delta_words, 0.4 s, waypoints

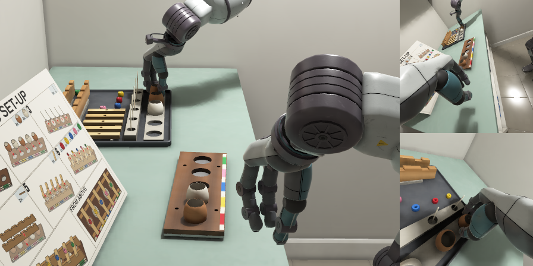R -123 520 1614, 0 100 0, -50 -1 87, 37, tips 22 29 153, 34 86 155, 9 86 155. L 110 417 678, 0 100 1, 41 0 -91, 20, tips 21 -38 153, 30 -78 155, 6 -78 154. Base. Camera 559, 1 38 92, 100 -2 0

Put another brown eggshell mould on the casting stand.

R right 1 up 36 near 4 tipaway 0 close 15t500505500i500499500m500497499 L right 0 open 1t500500500i500500500m500500500 B500500500
